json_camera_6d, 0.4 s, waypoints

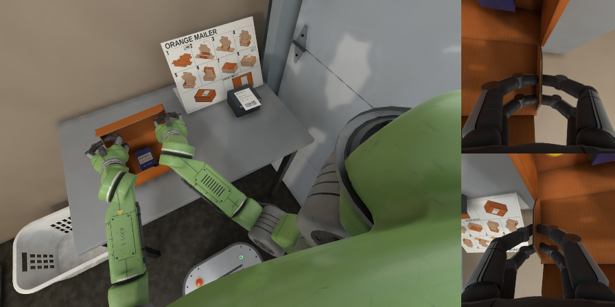R -216 -116 734, -32 -48 81, -94 28 -20, 0, tips 18 -9 146, 18 3 145, -18 7 146, -18 -5 145. L -409 -30 693, -54 -45 71, -80 54 -27, 0, tips 18 8 129, 18 -6 130, -18 -7 131, -18 7 130. Base. Camera 1550, 0 -51 -86
{"right": {"position": [-0.216, -0.116, 0.734], "rotation": [0.131, 0.828, 0.545, -0.937, 0.283, -0.204], "gripper": 0.000, "thumb": [0.018, -0.009, 0.146], "index": [0.018, 0.003, 0.145], "middle": [-0.018, 0.007, 0.146], "ring": [-0.018, -0.005, 0.145]}, "left": {"position": [-0.409, -0.030, 0.693], "rotation": [0.264, 0.714, 0.648, -0.800, 0.537, -0.266], "gripper": 0.000, "thumb": [0.018, 0.008, 0.129], "index": [0.018, -0.006, 0.130], "middle": [-0.018, -0.007, 0.131], "ring": [-0.018, 0.007, 0.130]}, "base": [0.000, 0.000, 0.000]}

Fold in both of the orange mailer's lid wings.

{"right": {"position": [-0.202, -0.088, 0.744], "rotation": [-0.002, 0.670, 0.743, -0.933, 0.266, -0.242], "gripper": 0.000, "thumb": [0.019, 0.018, 0.130], "index": [0.018, -0.030, 0.121], "middle": [-0.018, -0.032, 0.119], "ring": [-0.018, 0.027, 0.123]}, "left": {"position": [-0.401, 0.001, 0.704], "rotation": [0.113, 0.531, 0.840, -0.816, 0.532, -0.227], "gripper": 0.000, "thumb": [0.018, -0.004, 0.121], "index": [0.018, 0.016, 0.112], "middle": [-0.018, 0.016, 0.112], "ring": [-0.018, -0.016, 0.112]}, "base": [0.000, 0.000, 0.000]}
